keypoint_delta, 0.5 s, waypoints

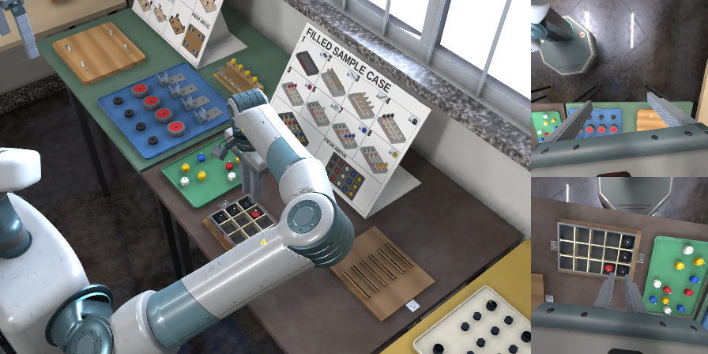R -39 1028 892, 0 100 1, -59 0 81, 24. L -606 816 1198, 0 100 0, -70 0 71, 128. Base. Camera 1093, 0 74 68, 100 1 0

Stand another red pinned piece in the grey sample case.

R449501624501499501501499501 L500501501 B500500500
